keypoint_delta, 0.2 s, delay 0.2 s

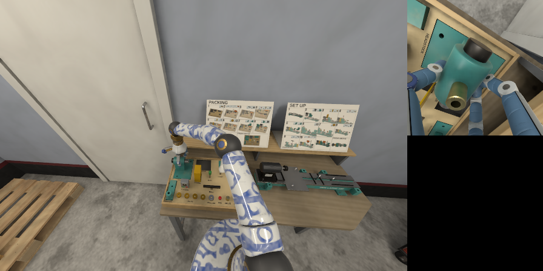R -143 696 551, 0 100 1, 6 -1 100, 28, tips 0 -52 146, 4 5 146, -6 5 146. Base. Head 4 42. Camera 812, 0 67 74, 100 0 0

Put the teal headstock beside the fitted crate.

R501500497500500510499501489t500522497i495494489m505495489 B500500500
